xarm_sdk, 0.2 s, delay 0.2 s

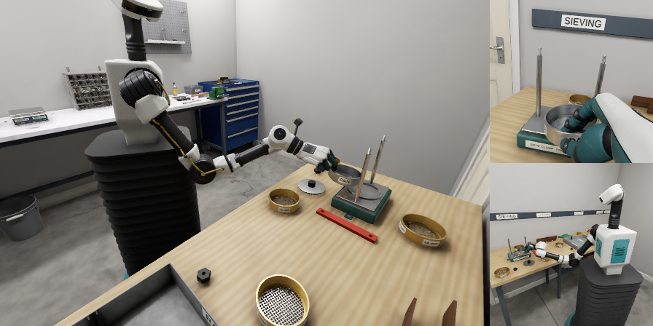R 645 -385 110, 65 -8 -75, 33 -87 37, 1, tips 15 37 124, 23 53 126, 7 52 125, -10 43 56, -22 42 51. Base. Camera 140 -975 484, 25 86 -45, 96 -28 0
arm.set_servo_cartesian([644.5, -384.6, 110.2, 153.7, -32.6, 35.7])
arm.set_gripper_position(5)
arm.move_thumb(15.4, 36.9, 124.1)
arm.move_index(23.4, 53.0, 125.9)
arm.move_middle(7.0, 51.9, 125.0)
arm.move_ring(-9.8, 42.8, 56.0)
arm.move_little(-22.1, 42.0, 50.9)
base.move(0.0, 0.0, 0.0)

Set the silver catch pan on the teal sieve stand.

arm.set_servo_cartesian([695.1, -428.2, 102.5, 154.0, -33.1, 37.5])
arm.move_thumb(17.5, 55.6, 117.1)
arm.move_index(21.0, 42.8, 121.7)
arm.move_middle(5.8, 44.8, 121.0)
arm.move_ring(-9.9, 42.8, 56.0)
arm.move_little(-21.7, 42.0, 50.9)
base.move(0.1, 0.0, 0.0)
